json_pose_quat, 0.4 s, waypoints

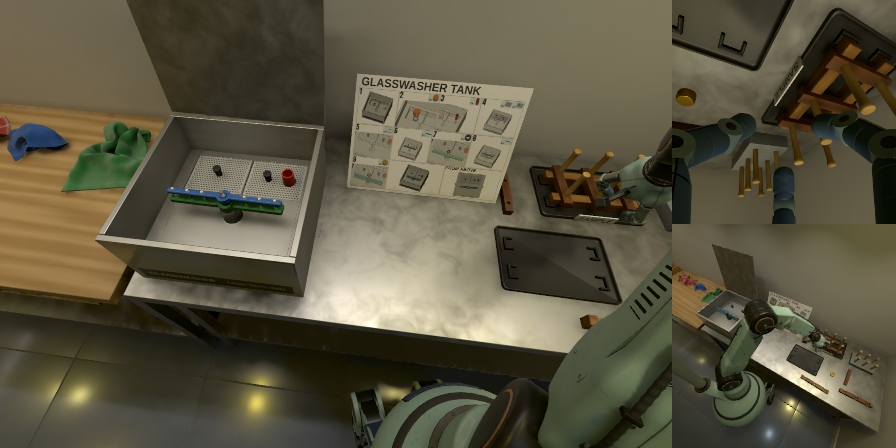R 358 -474 184, 21 -42 -88, 90 -26 34, 49, tips 0 -33 147, 28 16 147, -28 16 146. Base. Head -8 58. Camera 40 201 736, 53 -7 -85, -14 -99 0
{"arm": {"position": [0.358, -0.474, 0.184], "rotation": [0.239, 0.792, 0.560, -0.036], "gripper": 0.049, "thumb": [0.000, -0.033, 0.147], "index": [0.028, 0.016, 0.147], "middle": [-0.028, 0.016, 0.146]}, "base": [0.000, 0.000, 0.000], "head": [-0.140, 1.012]}

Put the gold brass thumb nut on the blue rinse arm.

{"arm": {"position": [0.297, -0.539, 0.137], "rotation": [0.121, 0.781, 0.610, -0.063], "thumb": [0.000, -0.034, 0.147], "index": [0.028, 0.016, 0.146], "middle": [-0.028, 0.016, 0.147]}}
